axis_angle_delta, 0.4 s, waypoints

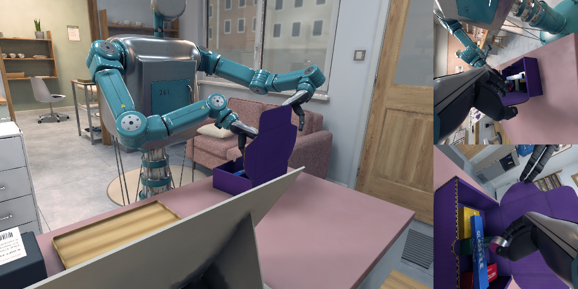R 545 -5 893, 37 -23 -90, 75 64 15, 16, tips 15 32 124, 21 63 125, 4 62 125. L 591 174 979, 44 -37 -82, 69 73 4, 36, tips 15 -21 124, 21 -73 125, 4 -73 125. Base. Camera 1012 -741 1223, -62 72 -31, 76 65 2

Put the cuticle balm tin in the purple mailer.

right position: 0.4 3.4 0.5; rotation: -0.06 0.07 1.00 28.5; gripper: 0.1; thumb: 0.0 1.3 -0.4; index: 0.0 -0.7 -0.2; middle: 0.0 -0.4 -0.2
left position: 0.0 0.0 0.0; gripper: 3.6; thumb: 0.0 -0.1 0.0; index: 0.0 -0.1 0.0; middle: 0.0 0.0 0.0
base: 0.0 0.0 0.0
